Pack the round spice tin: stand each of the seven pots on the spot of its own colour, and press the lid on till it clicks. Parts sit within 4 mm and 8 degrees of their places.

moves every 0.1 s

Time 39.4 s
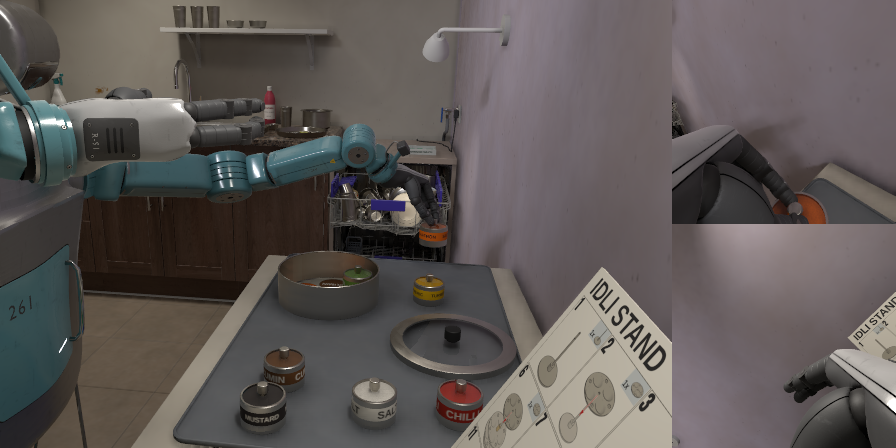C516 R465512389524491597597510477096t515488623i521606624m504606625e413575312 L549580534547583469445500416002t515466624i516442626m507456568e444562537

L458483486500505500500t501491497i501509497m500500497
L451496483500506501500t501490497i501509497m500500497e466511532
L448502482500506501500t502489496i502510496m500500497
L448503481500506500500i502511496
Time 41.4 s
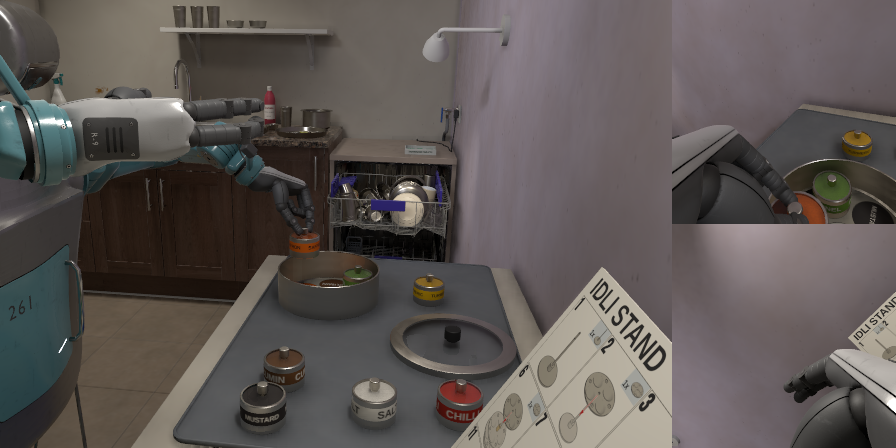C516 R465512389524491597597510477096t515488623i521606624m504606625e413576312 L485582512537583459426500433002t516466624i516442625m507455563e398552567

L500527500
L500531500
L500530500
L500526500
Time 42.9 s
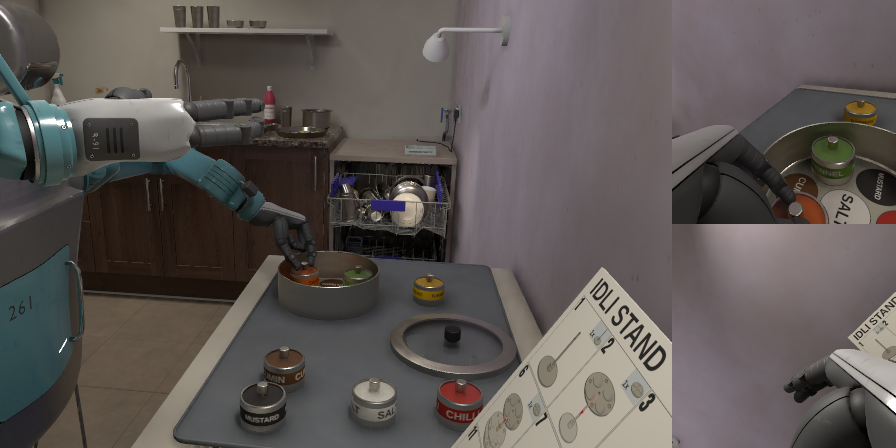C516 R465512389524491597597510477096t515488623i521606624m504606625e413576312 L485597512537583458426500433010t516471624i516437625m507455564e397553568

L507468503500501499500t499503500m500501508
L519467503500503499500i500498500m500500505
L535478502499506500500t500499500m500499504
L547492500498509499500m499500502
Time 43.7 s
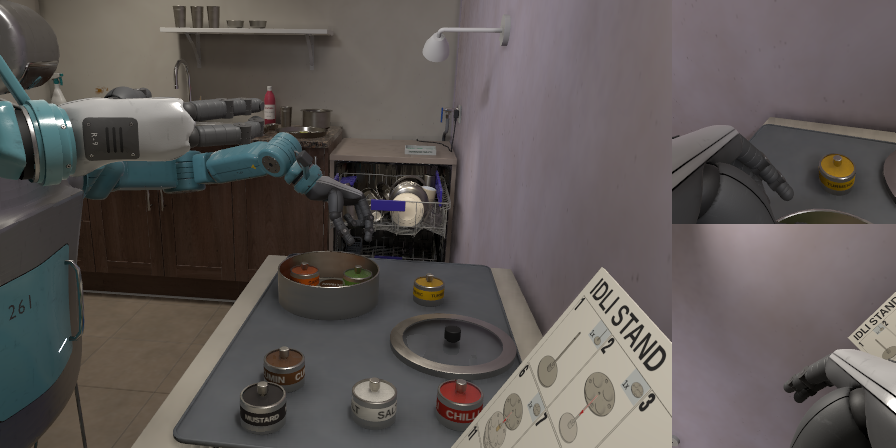C516 R465512389524491597597510477096t515488623i521606624m504606625e413575312 L514585512530581450415499448014t515473624i515433625m506456573e417565559

L553502498498508498500m500500501
L550502498499508498500
L543502499500507499500
L534501499500505499500
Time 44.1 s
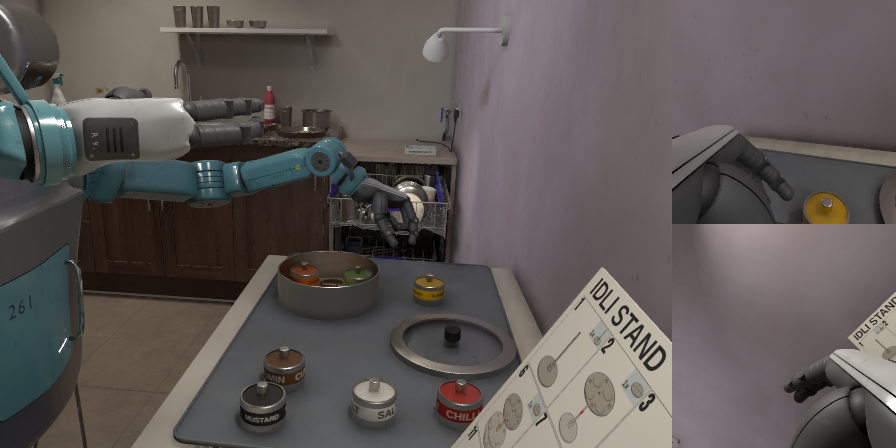C516 R465512389524491597597510477096t515488623i521606624m504606625e413575312 L533585510525579445410499457014t515473624i515433625m506456574e433568547

L523501500500503499500
L514501500500502499500
hold
hold
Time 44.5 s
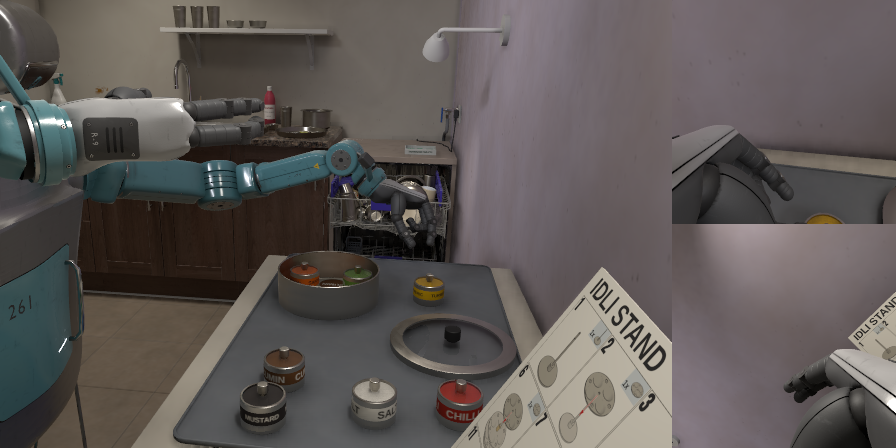C516 R465512389524491597597510477096t515488623i521606624m504606625e413575312 L541586510523579443407500462014t515473624i515433625m506456574e438567542

hold
L503511494
L507521488
L508527484
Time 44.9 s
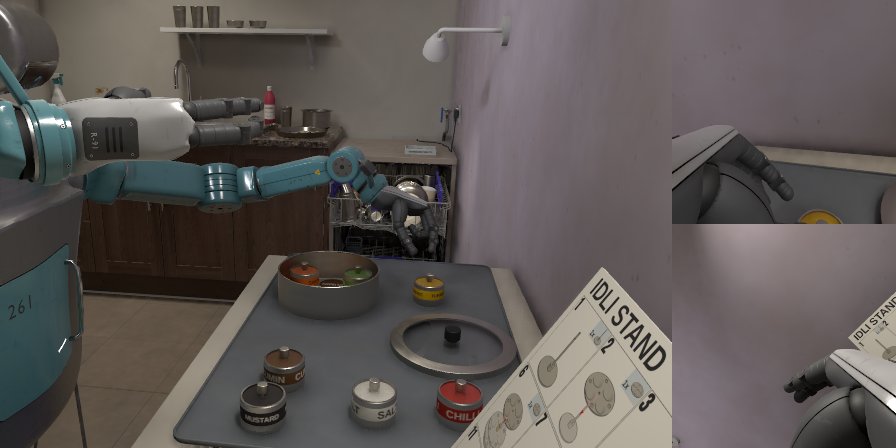C516 R465512389524491597597510477096t515488623i521606624m504606625e413575312 L543590507523579443407500462014t515473624i515433625m506456574e439569540

L507525485t500498500i500503500
L505521487t500496500i500505500
L504515491t500496500i500505500
L503509495t500496500i500505500
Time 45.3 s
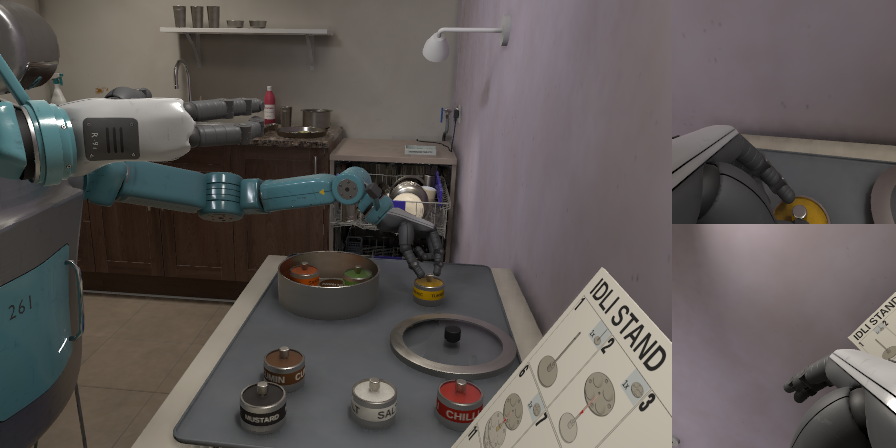C516 R465512389524491597597510477096t515488623i521606624m504606625e413575312 L545598502523579443408500462010t515471624i516436626m506456574e441573537

L501504498t500496500i500505500
L500501499t500496500i501505500
Lt500501500i501506500
Lt499499500i500502500
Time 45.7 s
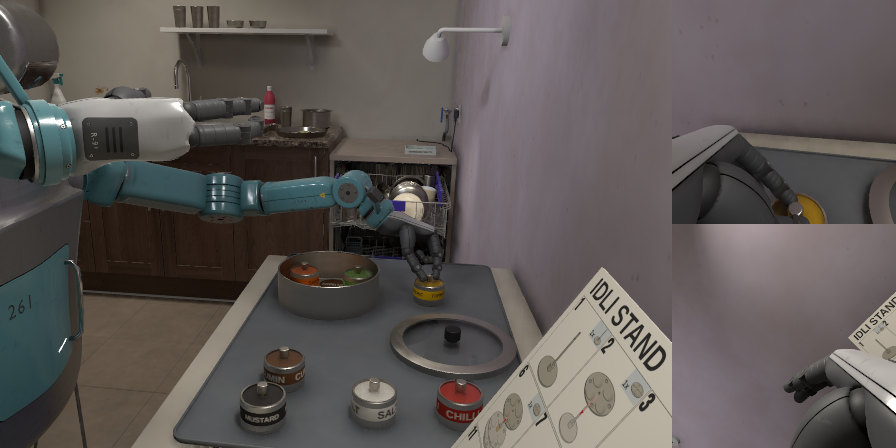C516 R465512389524491597597510477096t515488623i521606624m504606625e413575312 L545600501523579443408500462004t516467624i516441626m506456574e441573536

Lt500495499i501506498m500500499
L500499500t500489497i501509496m500500497
L500489500t501488496i502511495
L500476500t500490497i501509497m500500497
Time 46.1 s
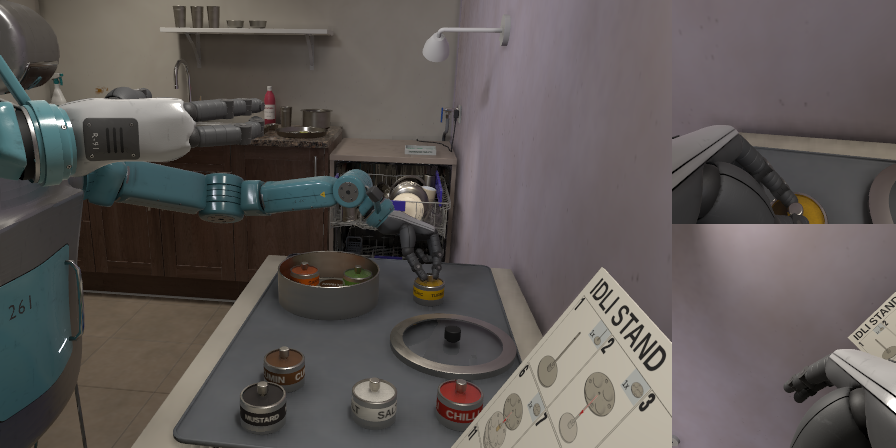C516 R465512389524491597597510477096t515488623i521606624m504606625e413576312 L545598501523579443408500462002t515466624i516443625m506456572e441573536

L500460500t501493498i501506498m500500497
L497453499t501494499m500500497
L486457499500504500500t501493498i501508498m500500497
L473469499500508500500t501491498m500500497
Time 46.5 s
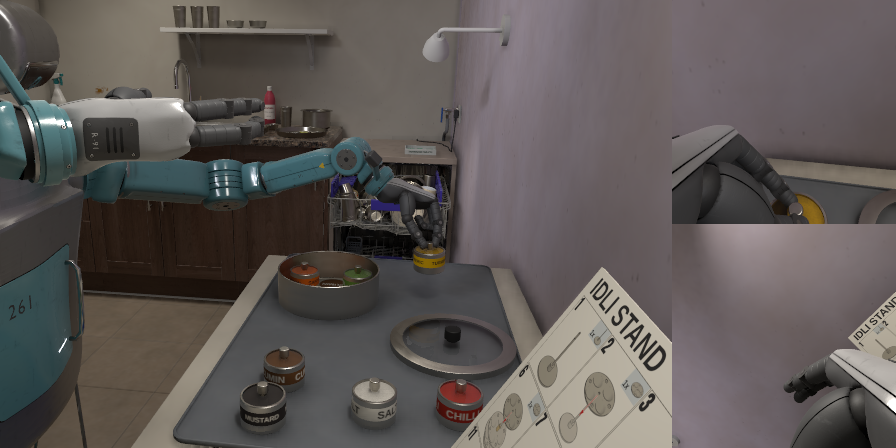C516 R465512389524491597597510477096t515488623i521606624m504606625e413575312 L544583501523579443407500462003t515467624i516443625m506456569e442566539

L460484498500513500500t501490497i502510497m500500497
L451496496500516500500t501489497i502511496m500500497
L446502496500517500500t501488496i502512495m500500497
L445503495499517500500
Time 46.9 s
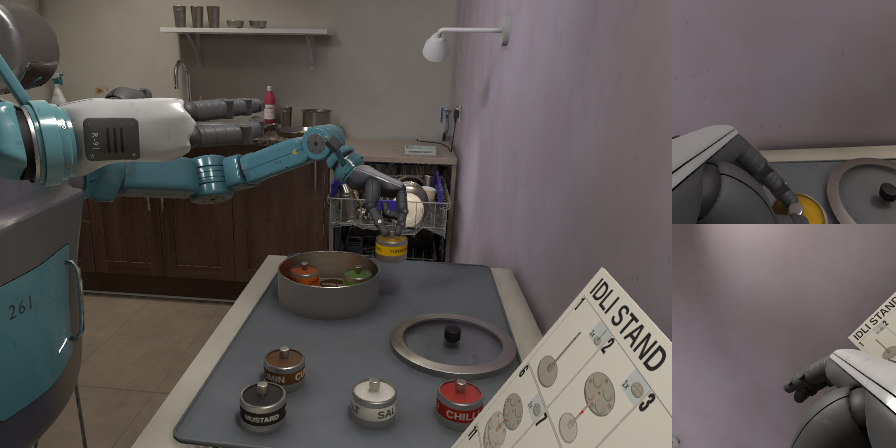C516 R465512389524491597597510477096t515488623i521606624m504606625e413576312 L523577500511579440401501483002t515466624i516443625m507456564e430566550

L445503495499517501500m500499498
L446502495500517501500
L447502496500517501500
L449503496499516501500
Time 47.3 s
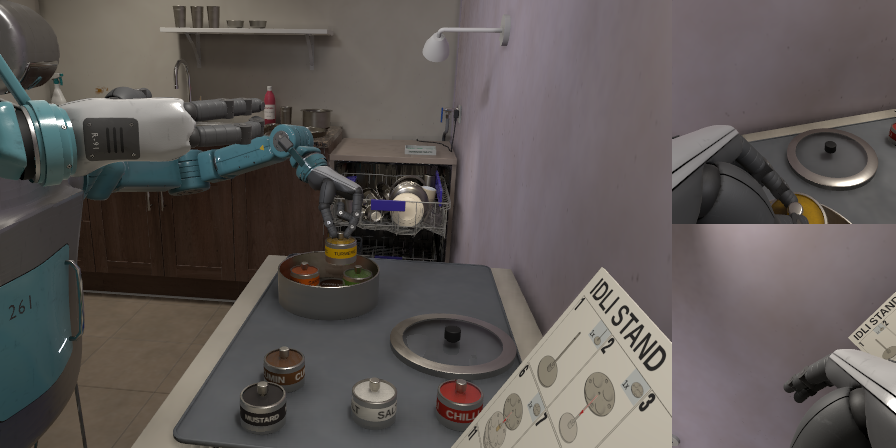C516 R465512389524491597597510477096t515488623i521606624m504606625e413576312 L500578498496579439400500506002t515466624i516443625m507455563e416564560

L457502496499514500500
L466501497499511500500
L477501498500508501500
L487501499500505501500
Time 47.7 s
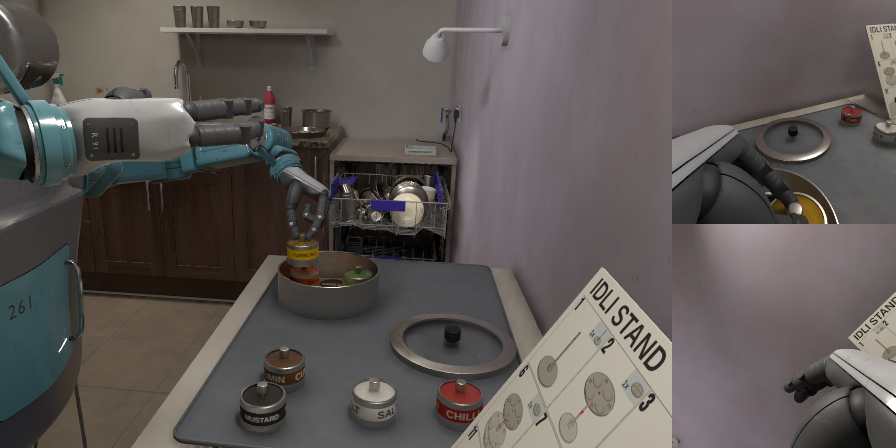C516 R465512389524491597597510477096t515488623i521606624m504606625e413576312 L486579497487579440402501521002t515466624i516443625m507455563e405559565

L494501499
hold
hold
hold
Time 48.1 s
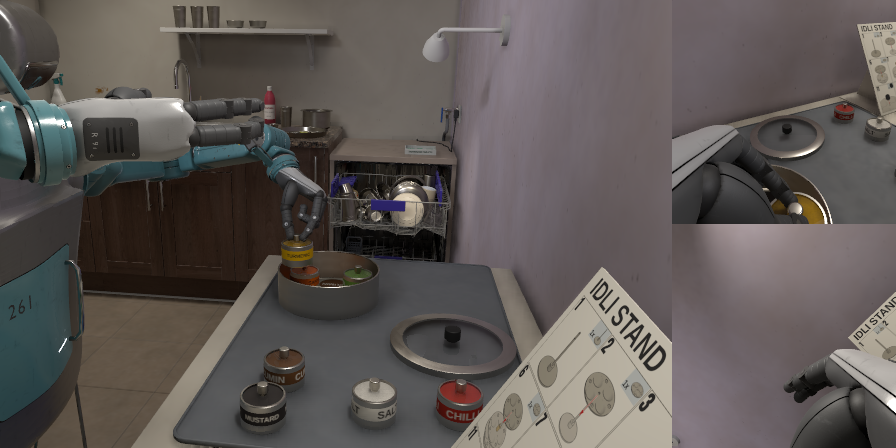C516 R465512389524491597597510477096t515488623i521606624m504606625e413575312 L483579497485579440403500524002t515466624i516443625m507455563e405559565

L501502500
L501506499
L501515499
L500523500
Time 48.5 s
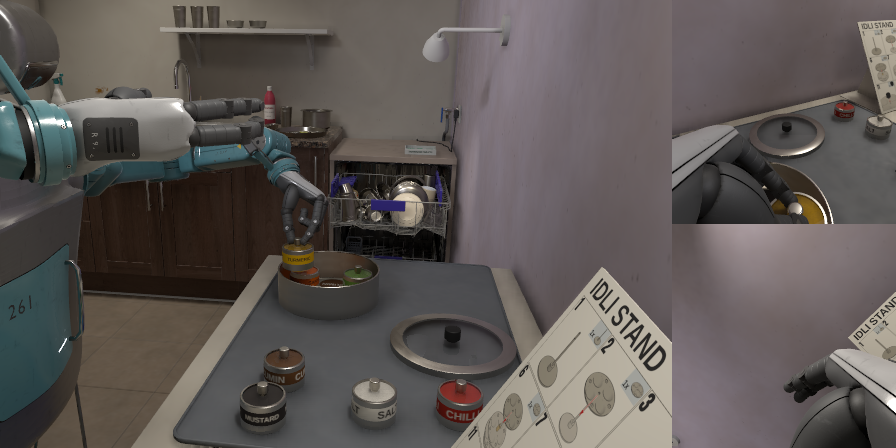C516 R465512389524491597597510477096t515488623i521606624m504606625e413575312 L484582497485579440403500524002t515466624i516443625m507455563e405559565

L500528500
L500529500
L500526500
L500521500t503488496i502511496
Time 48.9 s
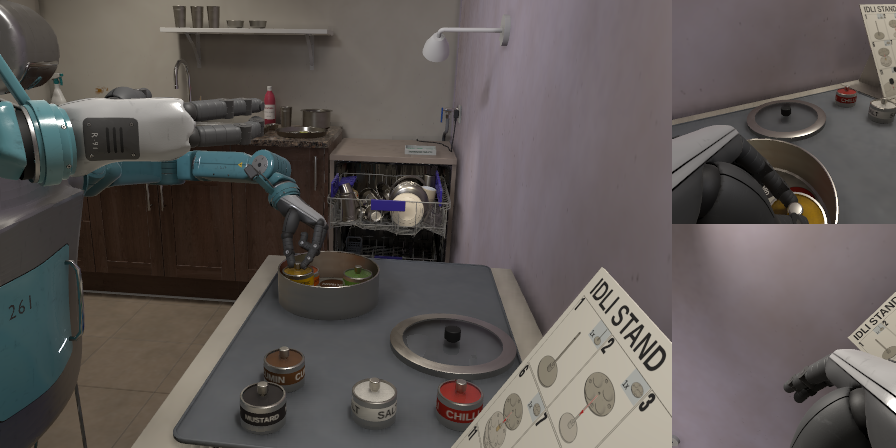C516 R465512389524491597597510477096t515488623i521606624m504606625e413575312 L484594497485579440403500524002t515466624i516443625m507455563e403561565

L501514500
L500509500t501491497i501509497
L500505500t499497499i500503499
L500503500t499500500i500499500
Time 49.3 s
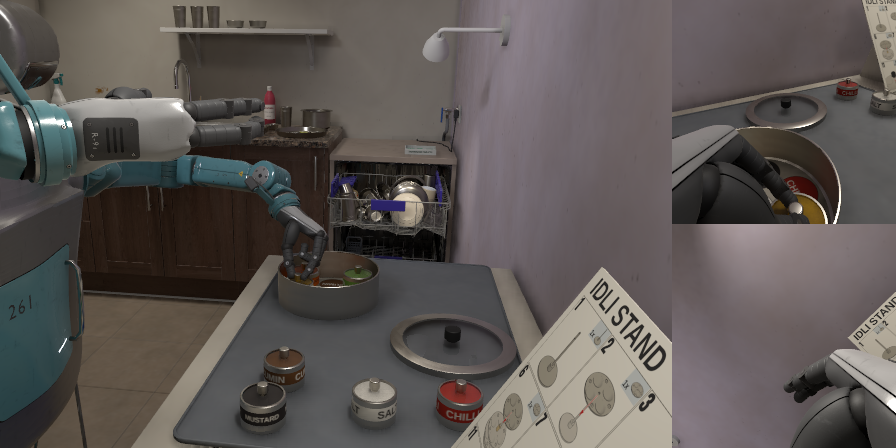C516 R465512389524491597597510477096t515488623i521606624m504606625e413575312 L484598497485579440403500524003t516467624i516443625m507455563e403563565

Lt500501500i500499500
Lt500502500i500498500
Lt500503500i500498500
Lt499503500i499497500
L500499501t499503500
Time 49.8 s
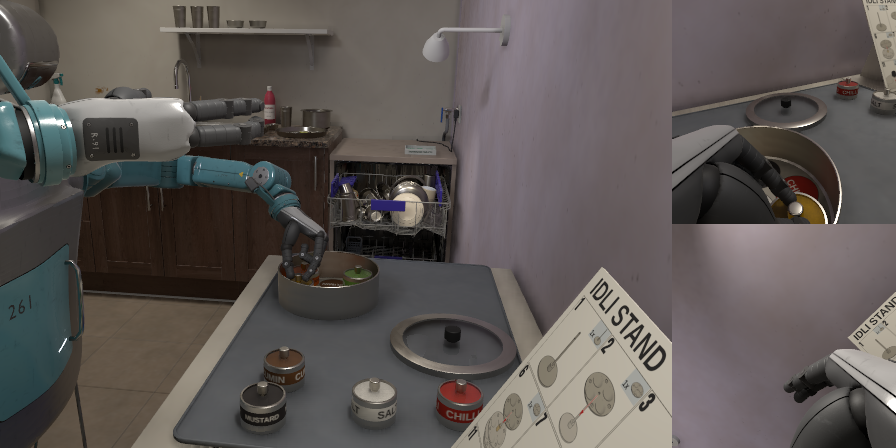C516 R465512389524491597597510477096t515488623i521606624m504606625e413575312 L484599497485579440403500524007t516469624i516440625m507455563e403563565

L500489502t499507500i499494500m500501504
L502477503t500505500i500494500
L508468497500499500500t500502500i500496500m500501508
L515468488499498500500t500499500m500500505
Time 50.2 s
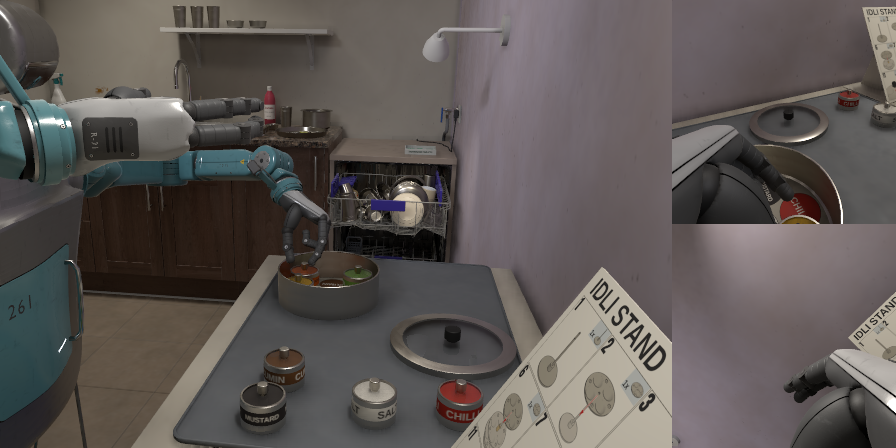C516 R465512389524491597597510477096t515488623i521606624m504606625e413575312 L486589496486579440403500523015t515474624i515433625m507456569e405562565

L522479474498495500500m500499504
L526492463497492500500m500500502
L529500458497491499500m500500502
L530502457497491499500m499500502
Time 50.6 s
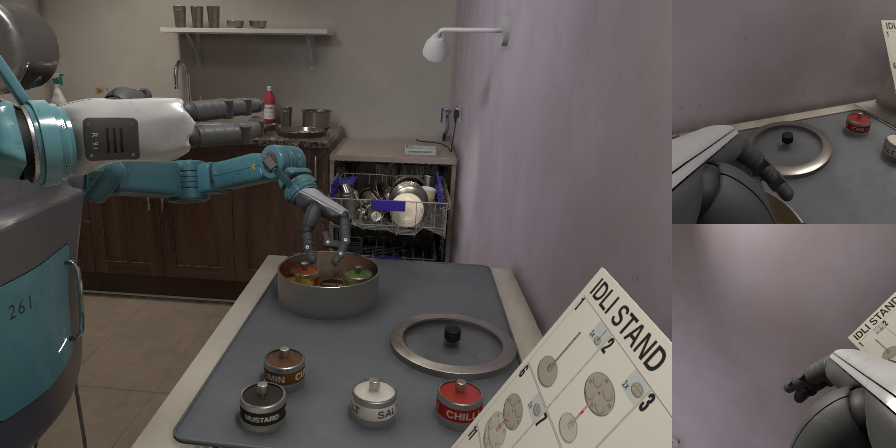C516 R465512389524491597597510477096t515488623i521606624m504606625e413575312 L497585481492576436401501513014t515473624i515433625m507456572e418569557

L529502457497492499500
L529502457497492500500m500500502
L529502457497491500500
L530502457497491499500
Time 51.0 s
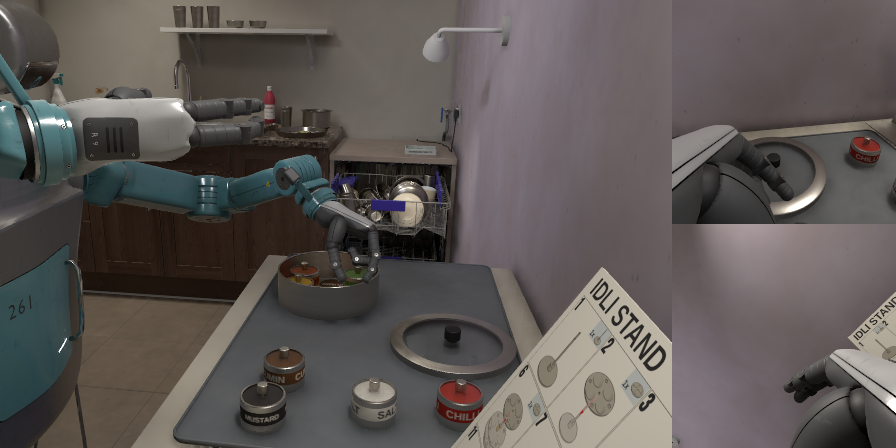C516 R465512389524491597597510477096t515488623i521606624m504606625e413575312 L510586462500574432400501501014t515473624i515433625m506456574e433576544

L529502457497492499500
L529502457497492500500
L529503457498491500500
L530503457498491499500
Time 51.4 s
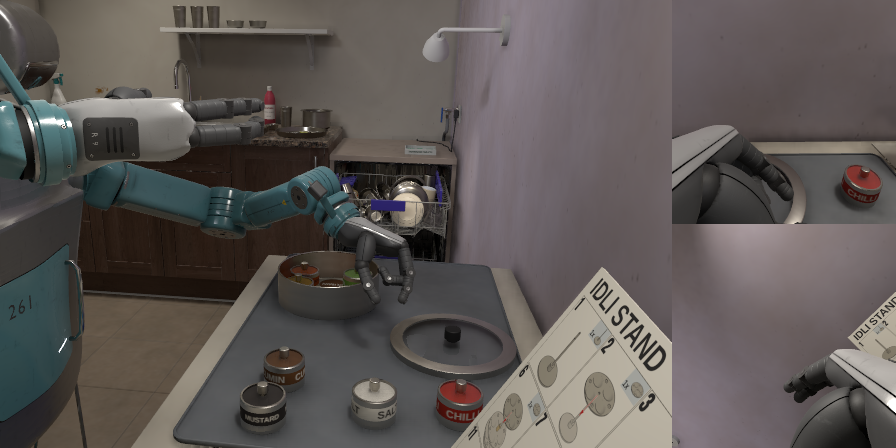C516 R465512389524491597597510477096t515488623i521606624m504606625e413575312 L522587443508571430401500489014t515473624i515433625m507456574e445578527

L530502457497492499500
L529502458497492499500
L526503462498492500500
L522503467498493500500
